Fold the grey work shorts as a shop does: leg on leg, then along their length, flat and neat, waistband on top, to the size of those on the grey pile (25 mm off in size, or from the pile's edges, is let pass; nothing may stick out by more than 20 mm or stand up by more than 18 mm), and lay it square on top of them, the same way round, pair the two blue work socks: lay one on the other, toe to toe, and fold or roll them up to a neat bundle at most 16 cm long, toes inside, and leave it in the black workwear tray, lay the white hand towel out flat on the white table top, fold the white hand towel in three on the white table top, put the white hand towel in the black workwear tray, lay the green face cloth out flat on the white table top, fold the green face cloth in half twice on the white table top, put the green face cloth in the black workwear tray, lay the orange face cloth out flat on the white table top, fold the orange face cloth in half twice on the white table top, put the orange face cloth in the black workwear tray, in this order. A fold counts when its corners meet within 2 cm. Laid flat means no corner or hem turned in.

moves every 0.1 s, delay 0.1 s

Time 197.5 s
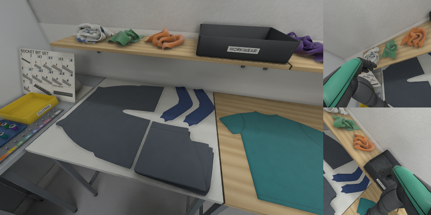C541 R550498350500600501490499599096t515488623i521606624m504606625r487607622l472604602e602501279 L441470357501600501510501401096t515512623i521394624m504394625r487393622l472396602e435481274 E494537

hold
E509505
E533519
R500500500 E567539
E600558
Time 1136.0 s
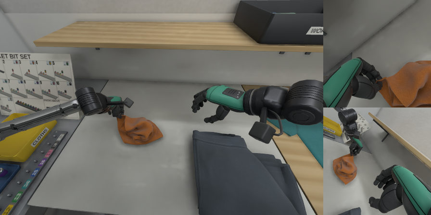C545 R528576323477594525435466568031t515524625i521569625m504570625r488570622l473572610e620556243 L450607349500600505500505400000t517456622i521442626m504447624r487449622l472447609e381556270 E506538

Lr500501500
L500498499i499515494
L503487498501501500500
L505474496503502500500
L506469495504503500500
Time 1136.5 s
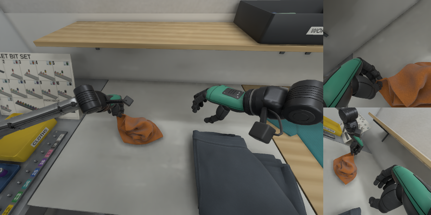C545 R528576323477594524435466568031t515524625i521569625m504570625r488570622l473572610e620556242 L451604349500600506500506400000t517456622i522442625m504447624r487449622l472447609e381556270 E506538

L506469494503503500500
L506469495503502500500
L507469495503502500500
L507469495503502500500
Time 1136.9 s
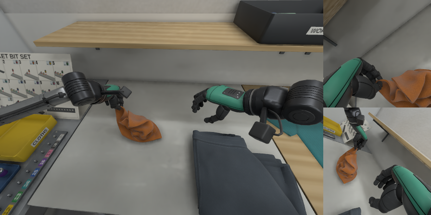C545 R528576323477594525435466568031t515524625i521569625m504570625r488570622l473572610e620556242 L454590346500599511496511401000t517456622i522442625m504447624r487450622l472447609e380552270 E506538

L506469495503502499500e499491502
L506470495503503499500e499489502
L506470494503503500500
L507470494504503500500
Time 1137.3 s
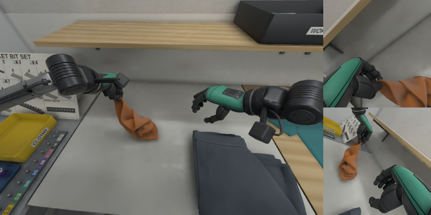C545 R528576323477594525435466568031t515524625i521569625m504570625r488570622l473572610e620556243 L456577344502599516492516402000t517456622i522442625m504447624r487450622l472447609e379549271 E506538

L508470493504503499500
L509470493504504499500
L509470493505504500500
L508470493505504499500
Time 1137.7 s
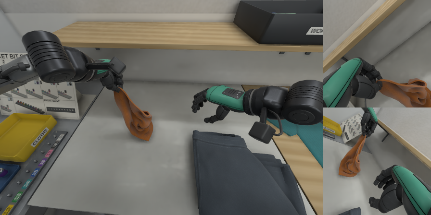C545 R528576323477594524435466568031t515524625i521569625m504570625r488570622l473572610e620556242 L460563342503597523487523403000t517456622i522442625m504447624r487450622l472447609e380546272 E506538

L508471493504504499500
L508471493504503499500
L508470493504503499500
L508470493505504500500
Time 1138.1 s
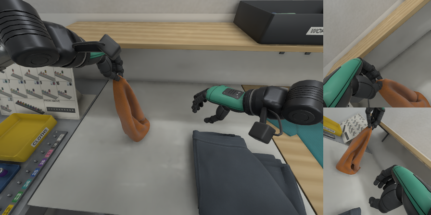C545 R528576323477594524435466568031t515524625i521569625m504570625r488570622l473572610e620556242 L464550339506596529483529406000t517455622i522442625m504447624r487450622l472447609e381544275 E506538

L508470493505504500500
L506471495503503499500e504491508
L504470497503503499500
L502470498503502499500
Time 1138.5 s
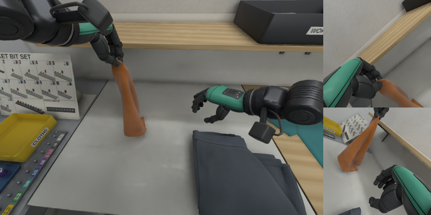C545 R528576323477594524435466568031t515524625i521569625m504570625r488570622l473572610e620556242 L467537336508594534478535409000t517455622i522442625m504447624r487450622l472447609e383541279 E506538

L502470498503502499500
L503470498503502499500
L503470499503502499500
L503470498502503499500
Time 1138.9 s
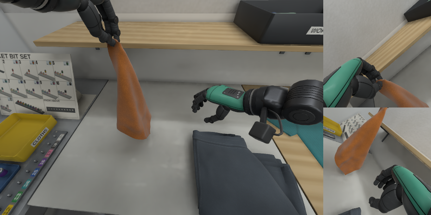C545 R528576323477594525435466568031t515524625i521569625m504570625r488570622l473572610e620556242 L468524335511592538476540412000t517455622i522442625m504447624r487450622l472447609e386537283 E506538

L502472498502502499500
L501483499502501500500
hold
L500499500
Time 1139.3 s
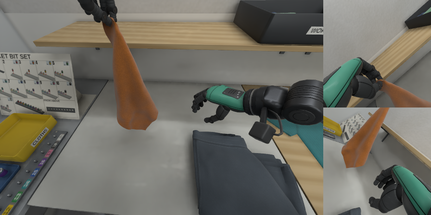C545 R528576323477594525435466568031t515524625i521569625m504570625r488570622l473572610e620556242 L469515335512591541473542413000t517455622i522442625m504447624r487450622l472447609e389534286 E506538

hold
hold
E502493
E505476
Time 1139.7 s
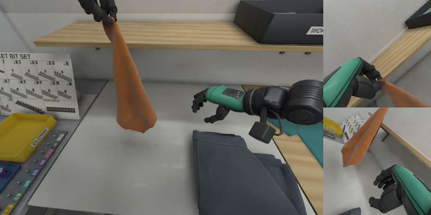C545 R528576323477594524435466568031t515524625i521569625m504570625r488570622l473572610e620556242 L469515335512591541473542413000t517455622i522442625m504447624r487450622l472447609e389534286 E506538

E508461
E508459
hold
hold
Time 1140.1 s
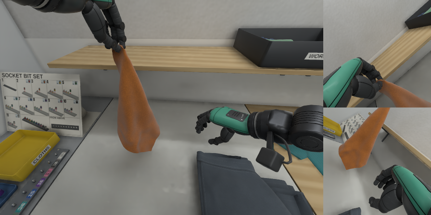C536 R531579321478594525437466570031t515524625i521569625m504570625r488570622l473572610e620559238 L472517334513591540471542414000t517455622i522442625m504447624r487450622l472447609e390536288 E508530

hold
hold
hold
hold
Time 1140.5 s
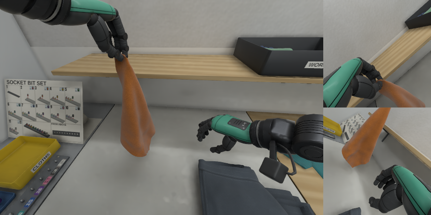C535 R531579320478594525438466571031t515524625i521569625m504570625r488570622l473572610e620559237 L472518334513591540471542414000t517455622i522442625m504447624r487450622l472447609e391537288 E508528

hold
hold
hold
hold
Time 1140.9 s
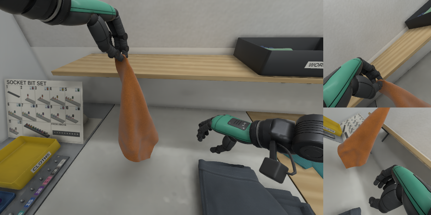C535 R531579320478594525438466571031t515524625i521569625m504570625r488570622l473572610e620559237 L472518334513591540471542414000t517455622i522442625m504447624r487450622l472447609e391537288 E508528

hold
hold
hold
hold
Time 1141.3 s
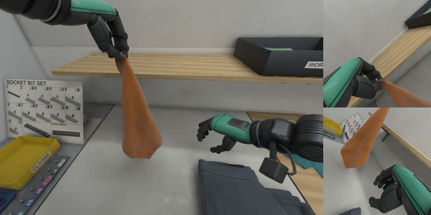C535 R531579320478594525438466571031t515524625i521569625m504570625r488570622l473572610e620559237 L472518334513591540471542414000t517455622i522442625m504447624r487450622l472447609e391537288 E508528

hold
hold
hold
hold
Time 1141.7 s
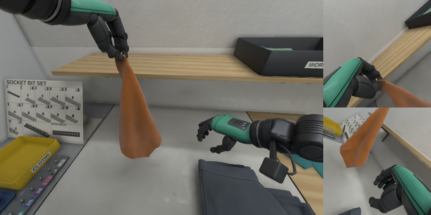C535 R531579320478594525438466571031t515524625i521569625m504570625r488570622l473572610e620559237 L472518334513591540471542414000t517455622i522442625m504447624r487450622l472447609e391537288 E508528

hold
hold
hold
hold
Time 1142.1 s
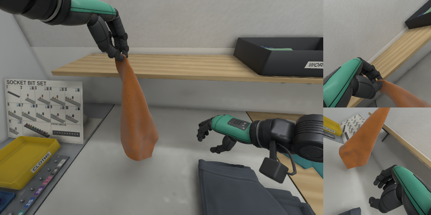C535 R531579320478594525438466571031t515524625i521569625m504570625r488570622l473572610e620559237 L472518334513591540471542414000t517455622i522442625m504447624r487450622l472447609e391537288 E508528

hold
hold
hold
hold
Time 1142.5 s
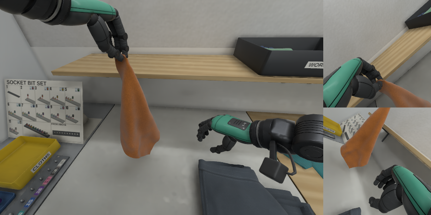C535 R531579320478594525438466571031t515524625i521569625m504570625r488570622l473572610e620559237 L472518334513591540471542414000t517455622i522442625m504447624r487450622l472447609e391537288 E508528

hold
hold
hold
hold
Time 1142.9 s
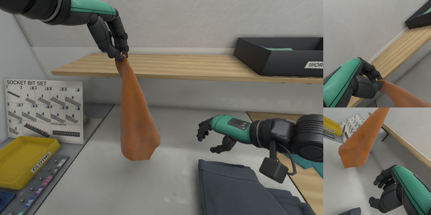C535 R531579320478594525438466571031t515524625i521569625m504570625r488570622l473572610e620559237 L472518334513591540471542414000t517455622i522442625m504447624r487450622l472447609e391537288 E508528

hold
hold
hold
hold
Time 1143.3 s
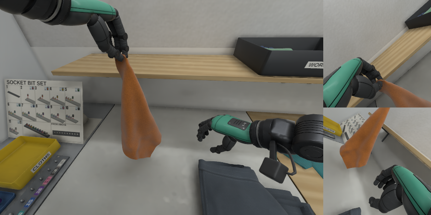C535 R531579320478594525438466571031t515524625i521569625m504570625r488570622l473572610e620559237 L472518334513591540471542414000t517455622i522442625m504447624r487450622l472447609e391537288 E508528

hold
hold
hold
hold
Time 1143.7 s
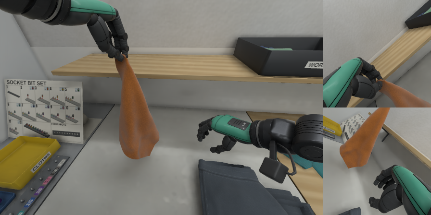C535 R531579320478594525438466571031t515524625i521569625m504570625r488570622l473572610e620559237 L472518334513591540471542414000t517455622i522442625m504447624r487450622l472447609e391537288 E508528

hold
hold
L499499500500506500500
L499499500499512500500
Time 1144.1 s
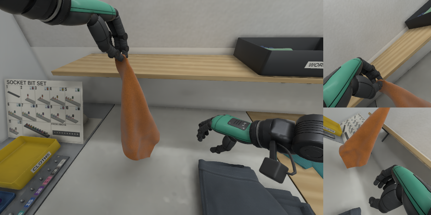C535 R531579320478594525438466571031t515524625i521569625m504570625r488570622l473572610e620559237 L472518334514591540470542415000t517455622i522442625m504447624r487450622l472447609e391537288 E508528

L498499500499514500500
L498499500500514501500
L499499500500514501500e491503490
L499499500499514501500
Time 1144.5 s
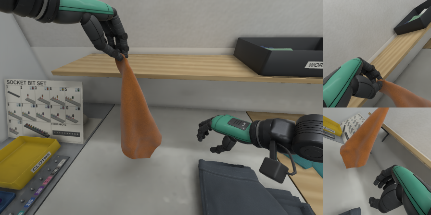C535 R531579320478594525438466571031t515524625i521569625m504570625r488570622l473572610e620559237 L472518334521591536452541423000t517455622i522442625m504447624r487450622l472447609e387539285 E508528

L499499500499514500500
L499499500499515500500
L499500500499514501500
L499499500500514501500
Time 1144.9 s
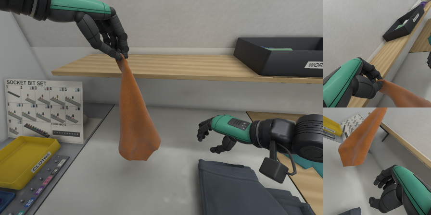C535 R531579320478594525438466571031t515524625i521569625m504570625r488570622l473572610e620559237 L472517334527592529436540434000t517455622i522443625m504447624r487450622l472447609e385541282 E508528

L499499500500514500500
L499499500499514500500
L499500500499514501500
L499499501499514501500
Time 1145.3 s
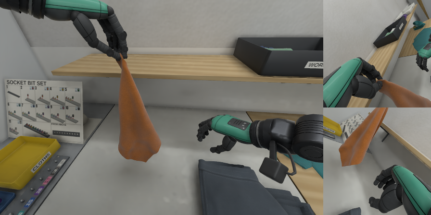C535 R531579320478594525438466571031t515524625i521569625m504570625r488570622l473572610e620559237 L471517334532592523423539449000t517455622i522443625m504447624r487450622l472447609e386543283 E508528

L499499501499514501500
L500499500499514501500
L500499500499514500500
L499499500499514501500
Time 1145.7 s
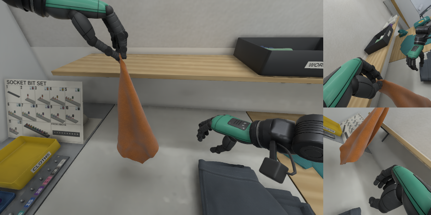C535 R531579320478594525438466571031t515524625i521569625m504570625r488570622l473572610e620559237 L471517334534593515414537466000t517455622i522443625m504448624r487450622l472447609e389545286 E508528

L499499500500514501500
L500499501500514501500
L500499501499514501500
L500499500499514501500
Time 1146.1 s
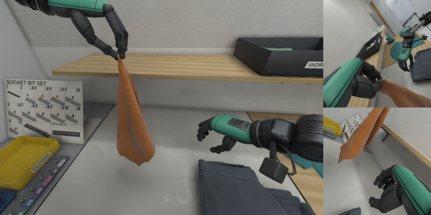C535 R531579320478594525438466571031t515524625i521569625m504570625r488570622l473572610e620559237 L471517334536593507408536485000t517455622i522443625m504448624r487450622l472447609e394545291 E508528

L499499500499514501500
L499499500499514501500
L500499500499514501500
L500499501500513501500
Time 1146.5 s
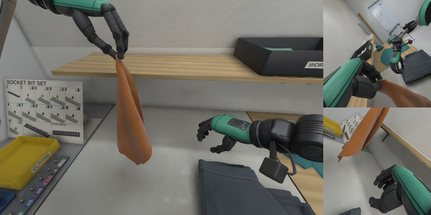C535 R531579320478594525438466571031t515524625i521569625m504570625r488570622l473572610e620559237 L471517333535594498406535505000t517455622i522443625m504448624r487450622l472447609e400544296 E508528

L500499500500508500500
L500500500500503500500
hold
hold
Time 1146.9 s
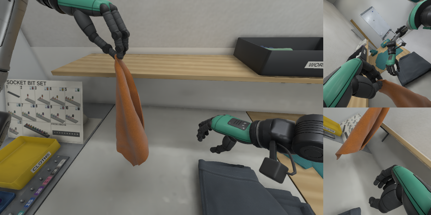C535 R531579320478594525438466571031t515524625i521569625m504570625r488570622l473572610e620559237 L471517334534594495407535515000t517455622i522443625m504448624r487450622l472447609e404544298 E508528

hold
hold
hold
L500499499
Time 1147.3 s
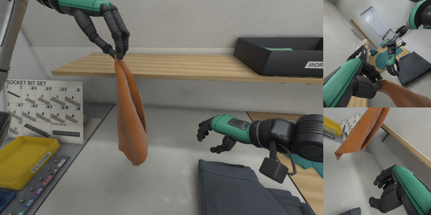C535 R531579320478594525438466571031t515524625i521569625m504570625r488570622l473572610e620559237 L471517334534594495407535515000t517455622i522443625m504448624r487450622l472447609e404544298 E508528

hold
hold
hold
hold
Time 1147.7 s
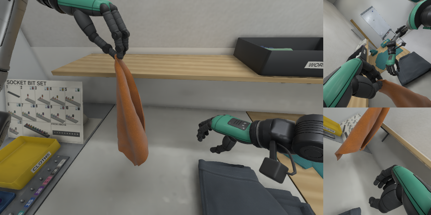C535 R531579320478594525438466571031t515524625i521569625m504570625r488570622l473572610e620559237 L471516333534594495407535514000t517455622i522443625m504448624r487450622l472447609e404544298 E508528

hold
hold
hold
hold
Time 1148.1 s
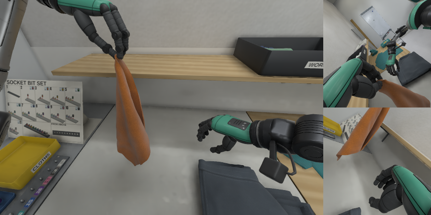C535 R531579320478594525438466571031t515524625i521569625m504570625r488570622l473572610e620559237 L471516333534594495407535514000t517455622i522443625m504448624r487450622l472447609e404544298 E508528

hold
hold
hold
hold
hold
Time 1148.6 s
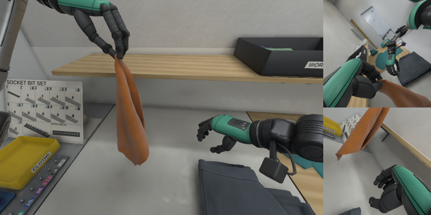C535 R531579320478594525438466571031t515524625i521569625m504570625r488570622l473572610e620559237 L471517333534594495407535514000t517455622i522443625m504448624r487450622l472447609e404544298 E508528

hold
hold
hold
hold
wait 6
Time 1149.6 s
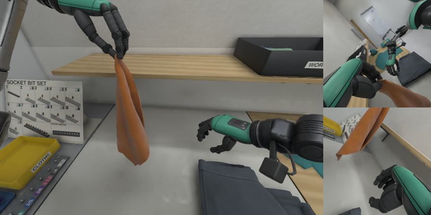C535 R531579320478594525438466571031t515524625i521569625m504570625r488570622l473572610e620559237 L471517333534594495407535514000t517455622i522443625m504448624r487450622l472447609e404544298 E508528

hold
hold
hold
hold
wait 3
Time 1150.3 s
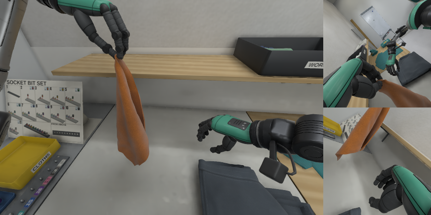C535 R531579320478594525438466571031t515524625i521569625m504570625r488570622l473572610e620559237 L471517333534594495407535514000t517455622i522443625m504448624r487450622l472447609e404544298 E508528

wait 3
R495496500498505505500
R491492500495509509500t500501500l500499500
R489491500494510510500
R489492501494511509500
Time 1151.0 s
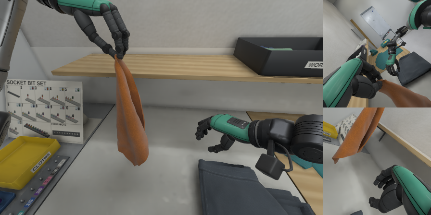C535 R529578320473593524445465576031t515524625i521569625m504570625r488570622l473572610e620560238 L471516333534594495407535514000t517455622i522443625m504448624r487450622l472447609e404544298 E508528

R490492501494511509500
R490492501494510510500
R489492500494510510500i500499500m500499500
R489492500494511509500
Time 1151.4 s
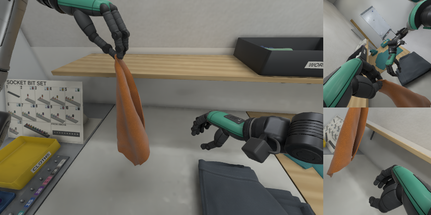C535 R524574320463591520463466586030t515525625i521569625m504570625r488570622l473571610e617564241 L471517333534594495407535514000t517455622i522443625m504448624r487450622l472447609e404544298 E508528

R490492500494511509500
R490492501494511510500r500499500
R489492500494510510500
R489492500494510509500
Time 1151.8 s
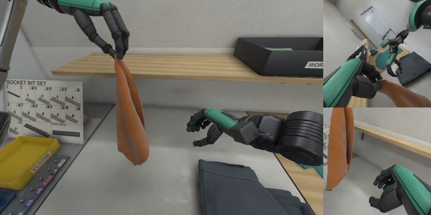C535 R519570321453586519483470594029t515525625i521568625m504569625r488570622l473571610e613569245 L471516333534594495407535514000t517455622i522443625m504448624r487450622l472447609e404544298 E508528

R489492500494511509500
R489492500494511509500
R488493502497511510500
R486494504499511510500
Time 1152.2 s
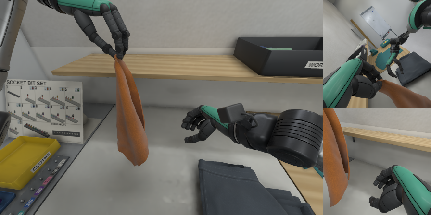C535 R514567321444580519502478598029t515525625i521568625m504569625r488569622l473571610e608574251 L471517333534594495407535514000t517455622i522443625m504448624r487450622l472447609e404544298 E508528

R486494505500511509500
R486494505501512509500
R485495505501512509500
R485495505501512509500
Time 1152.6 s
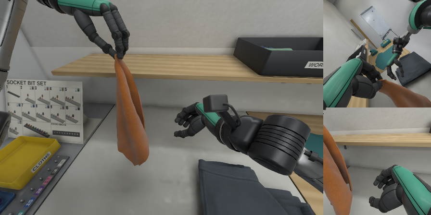C535 R508564323437571529522480596029t515525625i521568625m504569625r488569622l473571610e600581255 L471517333534594495407534514000t517455622i522443625m504448624r487450622l472447609e404543298 E508528

R485494505500512509500
R485495505500511509500e476509513
R485495505501511509500
R486495505501512509500
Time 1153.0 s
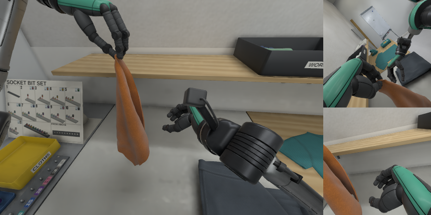C535 R501561326433562541541484590029t515525625i521568625m504569625r488569622l473571610e589586261 L471517333534594495407534514000t517455622i522443625m504448624r487450622l472447609e404543298 E508528

R485494505500512509500
R485494505500512509500
R485494505501512509500
R484495505501511509500
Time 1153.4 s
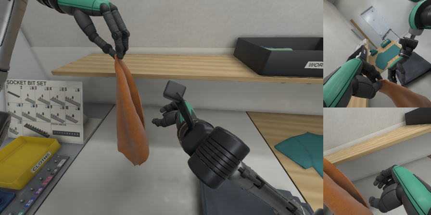C535 R495559329434553553558491581029t515525625i521568625m504569625r488569622l473571610e577590266 L471516333534594495407534514000t517455622i522443625m504448624r487450622l472447609e404543298 E508528

R484495505501511510500
R486495504500511509500e473500508
R491497502500507505500
R497498501
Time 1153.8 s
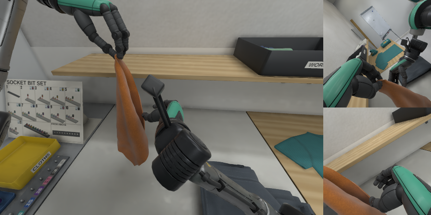C535 R488556331437543565571499570029t515525625i521568625m504569625r488569622l473571610e564592269 L471516333534594495407534514000t517455622i522443625m504448624r487450622l472447609e404543298 E508528

hold
hold
hold
hold
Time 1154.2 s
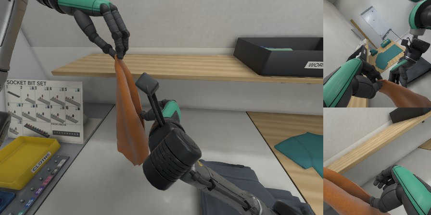C535 R488556332438542566573500569029t515525625i521568625m504569625r488569622l473571610e563591269 L471517333534594495407535514000t517455622i522443625m504448624r487450622l472447609e404544298 E508528

hold
R500499499
hold
hold
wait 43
